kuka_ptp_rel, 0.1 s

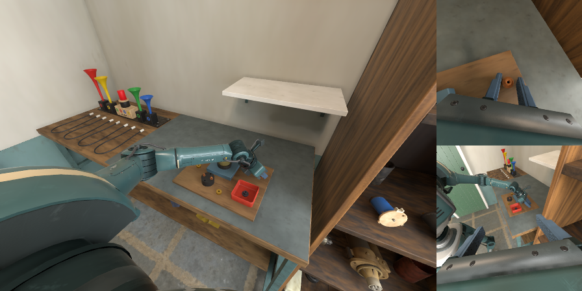R joints 32 56 4 114 -58 87 -39, 384 -227 356, 13 89 -43, 99 -11 7, 110. L joints 55 40 -69 85 -125 47 16, 610 166 36, 55 -31 -78, -49 -87 0, 32. Torso joints 447. Base. Head 34 36. Camera 102 48 537, 67 45 -59, 55 -83 0

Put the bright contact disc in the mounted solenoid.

L: PTP_REL {A1 -0.02, A2 -0.11, A3 -0.02, A4 -0.21, A5 0.02, A6 -0.10, A7 -0.10}
